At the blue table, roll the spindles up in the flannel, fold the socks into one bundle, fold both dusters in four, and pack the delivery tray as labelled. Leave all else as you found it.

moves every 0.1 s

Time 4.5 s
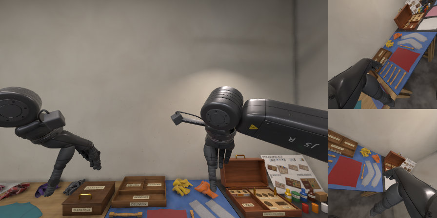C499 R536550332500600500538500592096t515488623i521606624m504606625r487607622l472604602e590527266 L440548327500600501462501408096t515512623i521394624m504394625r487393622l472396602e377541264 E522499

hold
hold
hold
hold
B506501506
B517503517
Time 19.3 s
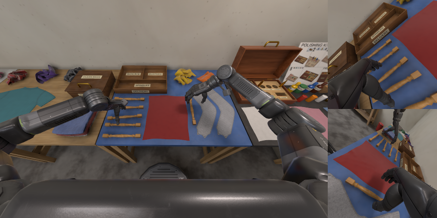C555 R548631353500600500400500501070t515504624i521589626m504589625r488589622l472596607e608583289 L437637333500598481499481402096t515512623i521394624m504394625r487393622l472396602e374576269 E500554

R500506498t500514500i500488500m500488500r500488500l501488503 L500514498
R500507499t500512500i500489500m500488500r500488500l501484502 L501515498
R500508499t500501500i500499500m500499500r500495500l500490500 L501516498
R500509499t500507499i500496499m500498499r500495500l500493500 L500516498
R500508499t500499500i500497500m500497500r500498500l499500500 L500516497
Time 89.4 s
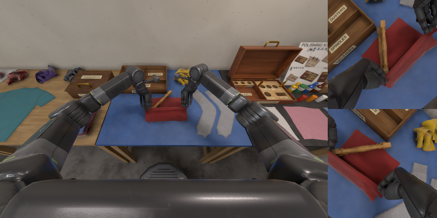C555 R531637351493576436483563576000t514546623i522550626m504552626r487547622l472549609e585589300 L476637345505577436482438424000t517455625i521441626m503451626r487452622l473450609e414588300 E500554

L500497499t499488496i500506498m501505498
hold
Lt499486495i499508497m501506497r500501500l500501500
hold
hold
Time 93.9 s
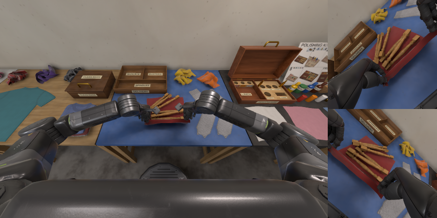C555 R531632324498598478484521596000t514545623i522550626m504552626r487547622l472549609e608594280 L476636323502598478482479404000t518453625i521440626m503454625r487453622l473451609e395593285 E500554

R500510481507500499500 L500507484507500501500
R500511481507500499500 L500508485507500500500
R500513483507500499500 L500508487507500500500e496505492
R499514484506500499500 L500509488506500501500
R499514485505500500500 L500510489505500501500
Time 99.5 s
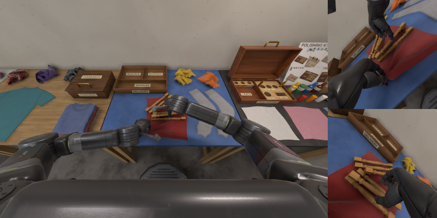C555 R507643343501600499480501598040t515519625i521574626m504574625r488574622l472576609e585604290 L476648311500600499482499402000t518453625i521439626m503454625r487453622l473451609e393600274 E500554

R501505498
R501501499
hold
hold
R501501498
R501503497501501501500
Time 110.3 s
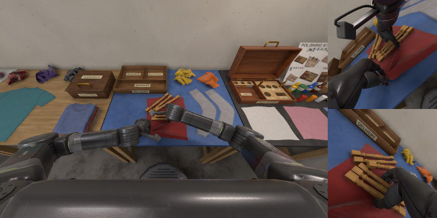C555 R507653341501600500495500600070t515506625i521590626m504592625r487591621l472592608e582609286 L476648311500600499482499402000t518453625i521439626m503454625r487453622l473451609e393600274 E500554

hold
R500499500
Rt500502500i500496500m500497500r500496500l500497501
Rt500508500i500491500m500492500r500490500l500492502
Rt500512500i500487500m500488500r500487500l500490502
Rt500511500i500489500m500488500r500489500l500492501
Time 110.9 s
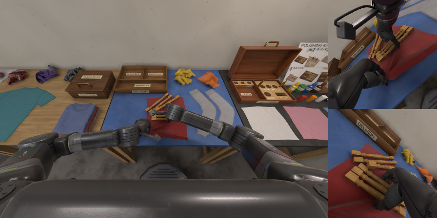C555 R507653341501600500495500600063t515508625i521585625m504586626r487585621l472587609e582609286 L476648311500600499482499402000t518453625i521439626m503454625r487453622l473451609e393600274 E500554

Rt500501500i500498500m500499500r500495500l500495500
Rt500506500i500496500m500500499r500496500l500495500
Rt501512499i500494500m500499499r500499500l500496500
Rt501513499i500493500
Rm500497500r500499500l500498500
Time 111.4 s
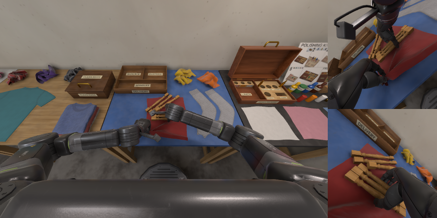C555 R507653341501600500495500600056t515511624i521582626m504582625r487580621l472580609e582609286 L476648311500600499482499402000t518453625i521439626m503454625r487453622l473451609e393600274 E500554

Rt500512499i499492499m500497500l500498500
hold
Rm500497500
hold
hold
Ri500492500
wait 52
R499499499
R498499499
R497499498
R497499498500500501500
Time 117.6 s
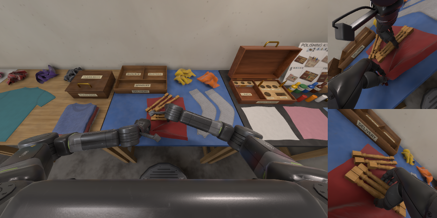C555 R506653341501600500495500600055t515511624i521582626m504582625r487580621l472578609e581609286 L476648311500600499482499402000t518453625i521439626m503454625r487453622l473451609e393600274 E500554

R497499499
R498499499
hold
hold
hold
hold
hold
hold
Rt500513499
hold
hold
Rl500499500
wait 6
Rm500497500
hold
hold
Ri500491499
hold
hold
Rm500497499
hold
hold
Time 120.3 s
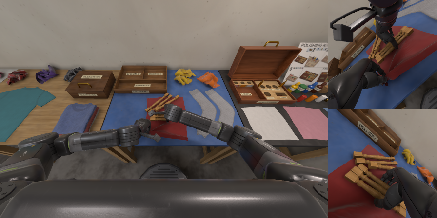C555 R505653341500600500495500600055t515511625i521581626m504581625r487580621l472577609e580610286 L476648311500600499482499402000t518453625i521439626m503454625r487453622l473451609e393600274 E500554

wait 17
R500499500500499500500
R500499500500497500500
R500499499500497500500
R500499499500497500500
hold
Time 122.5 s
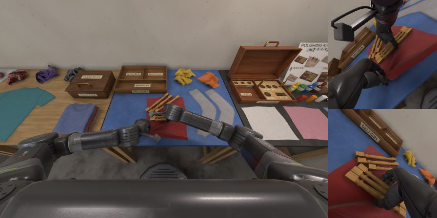C555 R505653341500600500491500600055t515511625i521581626m504581625r487580621l472577609e581609287 L476648311500600499482499402000t518453625i521439626m503454625r487453622l473451609e393600274 E500554

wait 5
Ri500492499
Rt500509499i500495499m500499500r500501500l500503501
Rt500501500i500502500m500504500r500506500l501506501
Rt500494500i500507500m500507500r500508500l500512499
Rt500493500i500507500m500507500r500508500l501509499
Rt500493500i500506500
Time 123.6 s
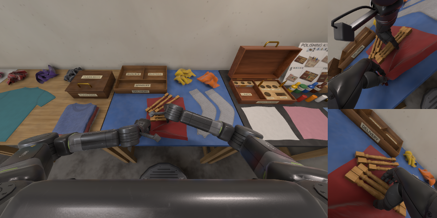C555 R505653341500600500491500600067t515506625i521588625m504588625r487588622l473589609e581609287 L476648311500600499482499402000t518453625i521439626m503454625r487453622l473451609e393600274 E500554

Rt500497500i500502500
Rl500502499
hold
hold
Rl500500501
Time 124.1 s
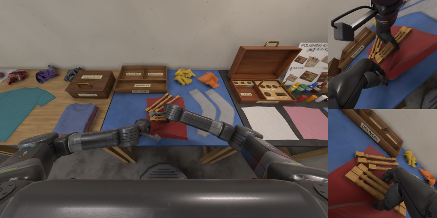C555 R505653341500600500491500600070t515504625i521589625m504589625r487590622l473591608e581609287 L476648311500600499482499402000t518453625i521439626m503454625r487453622l473451609e393600274 E500554

Rl500498501
Rl500499500
R501494500l500501500
R501489500
R501483500
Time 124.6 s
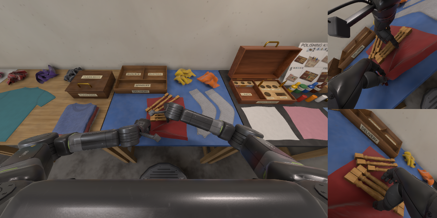C555 R505650341500600500491500600070t515504625i521589625m504589625r487590622l473590609e581609287 L476648311500600499482499402000t518453625i521439626m503454625r487453622l473451609e393600274 E500554

R501479502
R503480508500496500500
R505485513500492499500e509486510
R508492518500490499500
R509496521500488500500
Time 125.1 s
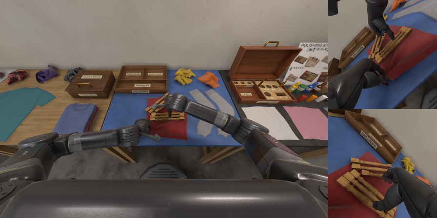C555 R507642347501600500479501598070t515504625i521589625m504589625r487590621l473590609e584603291 L476648311500600499482499402000t518453625i521439626m503454625r487453622l473451609e393600274 E500554

R509498523500487501500
R510498523500487501500
R510498523501488500500
R509498523501488500500
R509498523500488500500
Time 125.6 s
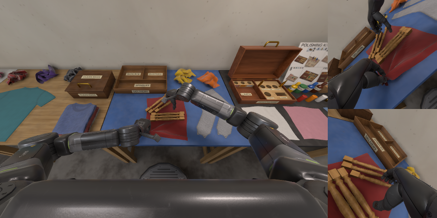C555 R512642360501600500457500590070t515504625i521589625m504589625r487590621l473590609e588597294 L476648311500600499482499402000t518453625i521439626m503454625r487453622l473451609e393600274 E500554

R509499523500488500500
R508499521500488501500
R507499519500488501500
R507500516501490500500
R505501512501493500500
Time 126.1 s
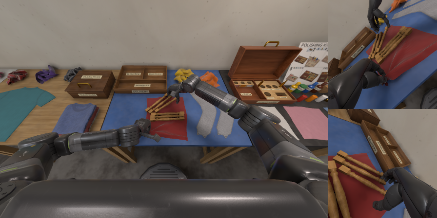C555 R516642371500600500439500580070t515504625i521589625m504589625r487590621l473590609e588592298 L476648311500600499482499402000t518453625i521439626m503454625r487453622l473451609e393600274 E500554

R504505507500496500500e498496504
R502507504
R501505501
hold
hold
R501499499
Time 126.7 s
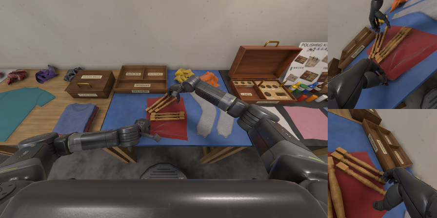C555 R516645372500600500438500578070t515504625i521589625m504589625r487590621l473590609e587591299 L476648311500600499482499402000t518453625i521439626m503454625r487453622l473451609e393600274 E500554

hold
R500500497
R500501495
R500502494500499500500
R500502494
R499502494
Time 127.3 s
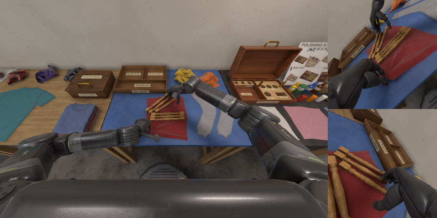C555 R516646371500600500437500578070t515504625i521589625m504589625r487590621l473590609e588592298 L476648311500600499482499402000t518453625i521439626m503454625r487453622l473451609e393600274 E500554

R499502494
R500502494
R500503494
R499503495501499500500
R499503495
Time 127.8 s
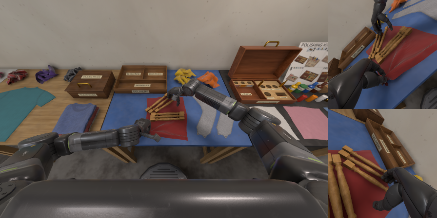C555 R516648368500600500437500577070t515504625i521589625m504589625r487590621l473590609e589593296 L476648311500600499482499402000t518453625i521439626m503454625r487453622l473451609e393600274 E500554

R500503496
R500504497
R500504498
R500505498
R500505499
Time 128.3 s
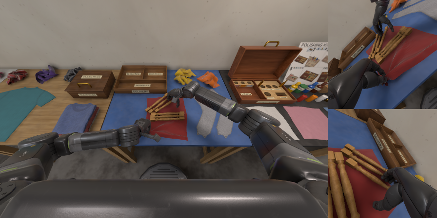C555 R516650367500600501436500577070t515504625i521589625m504589625r487590621l473590609e589595295 L476648311500600499482499402000t518453625i521439626m503454625r487453622l473451609e393600274 E500554

R500505499
R500503499
hold
hold
R501500499499501500500t500505500i500495500m500494500r500494500l500495500
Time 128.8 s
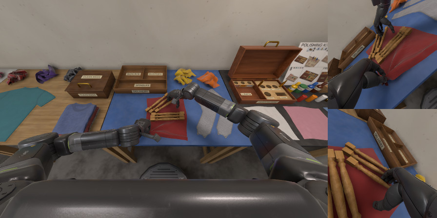C555 R516652367500600501436499577070t515504625i521589625m504589625r487590621l473590609e588595295 L476648311500600499482499402000t518453625i521439626m503454625r487453622l473451609e393600274 E500554

R502500499499503500500t500510500i500489500m500489500r500489500l500489500
R502500498500504500500t500511500i500488500m500488500r500488500
R502499498500503500500t500510500i500488500m500488500r500488500l499494499
R502499498500503500500t500510500i500488500m500488500r500488500l499493499
R502499498500503500500t500510500i500488500m500488500r500488500l500488500
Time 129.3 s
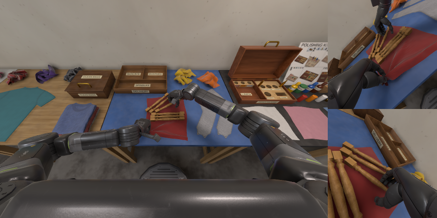C555 R517652366500600500441500581041t515518625i521573626m504573625r487573622l472578609e589596294 L476648311500600499482499402000t518453625i521439626m503454625r487453622l473451609e393600274 E500554

R501499498500504500500t500510500i500487500m500488500r500488500l500488500
R501499498500504500500t500511500i500488500m500488500r500488500l500488500
R501499498500503500500t500511500i500494500m500495500r500495500l500495500
R502499499500503500500i500495500m500495500r500496500l500495500
R502499499500503500500t500503498i500496498m500500499r500496500l500494500
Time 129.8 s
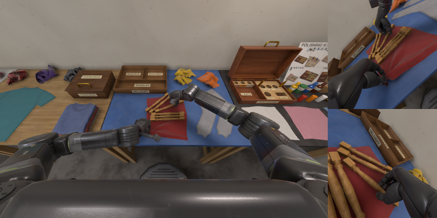C555 R517652366500600500446500584016t515529626i521561626m504560626r487559622l472563609e589597294 L476648311500600499482499402000t518453625i521439626m503454625r487453622l473451609e393600274 E500554

R502499498500503500500t501506497i499493497m500498498
R502499498500503500500t501510496i499492497m500498498
R502499498500504500500i499494498r501498499
R502499498500504500500t501512497i500493498m500498500r501498499l500498500
R502499498500503500500
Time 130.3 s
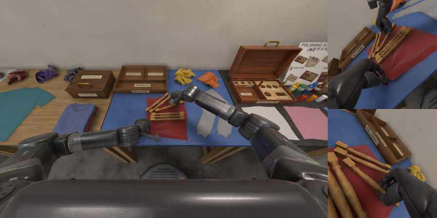C555 R518653365500600500452500587015t515529624i521560625m504559625r488556622l472557609e589598293 L476648311500600499482499402000t518453625i521439626m503454625r487453622l473451609e393600274 E500554

R502499498500503500500
R501499499500503500500
R501499499500502500500
hold
hold
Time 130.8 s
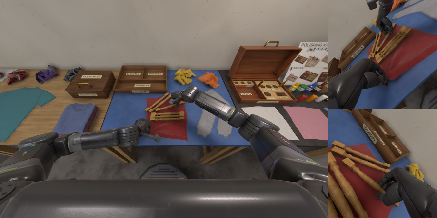C555 R519653365500600500455500589016t515528624i521560626m504559625r488556622l472555609e590598292 L476648311500600499482499402000t518453625i521439626m503454625r487453622l473451609e393600274 E500554

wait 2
Rt501506499i500496499m500499500r500499500
Rt499500500i500499500m500499500r500499500
Rt500499500i500501500m500501500r500501500l500501500
Rt500499500i500502500m500502500r500502500l500502500
Rt500498500i500503500m500503500r500503500l500503500
Rt500497500i500503500m500504500r500504500l500504500
Rt500492500i500510500m500511500r500511500l500511500
Rt500488500i500514500m500512500r500515500l500519500
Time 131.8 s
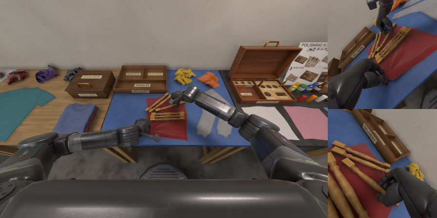C555 R519653365500600500455500589026t515524625i521565626m504564625r488562622l472561609e590598292 L476648311500600499482499402000t518453625i521439626m503454625r487453622l473451609e393600274 E500554

Rt500485500i500518500m500517500r500519500l501519501
Rm500514500l500517500
Rt500495500r500511499l501510499
Rl500506499
Rr500503500
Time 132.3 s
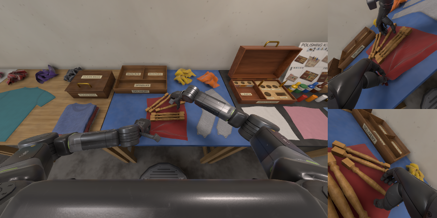C555 R519653365500600500455500589058t515510625i522583626m504583625r488583621l473585609e590598292 L476648311500600499482499402000t518453625i521439626m503454625r487453622l473451609e393600274 E500554

hold
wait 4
R500495499
R500489499
R497483500
R493479501501499500500
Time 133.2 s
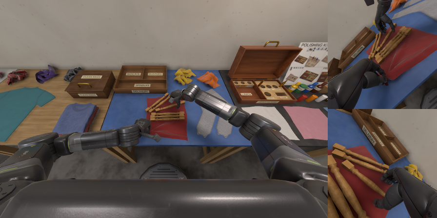C555 R518649365500600500455500589058t515510625i522583626m504583625r488584622l472586609e590597293 L476648311500600499482499402000t518453625i521439626m503454625r487453622l473451609e393600274 E500554

R485481501501495500500
R477489502500491500500e487492513
R470495503500489500500
R467498503500488500500
R467499503500487500500
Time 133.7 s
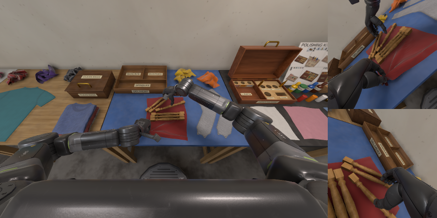C555 R506644367500600500442500581058t515510625i521583626m504583625r488584622l472586609e582594299 L476648311500600499482499402000t518453625i521439626m503454625r487453622l473451609e393600274 E500554

R467499503500487500500
R471502503500489500500
R476505502500491500500
R484509501501494500500
R493512499
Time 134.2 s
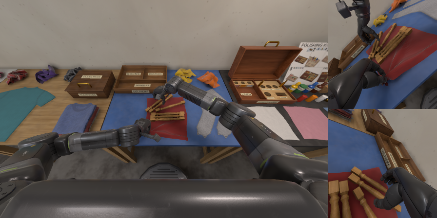C555 R492646368501600500427501569058t515510625i521583626m504583625r488584622l472586609e570593303 L476648311500600499482499402000t518453625i521439626m503454625r487453622l473451609e393600274 E500554

R500510499
R502504499
R501500499
hold
hold
R500500499
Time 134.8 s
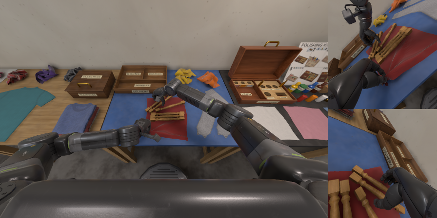C555 R491649368500600500427500569058t515510625i521583626m504583625r488584622l472586609e569595302 L476648311500600499482499402000t518453625i521439626m503454625r487453622l473451609e393600274 E500554

R501502499
R501503499500500501500
R501503499
R501504499
R501504499
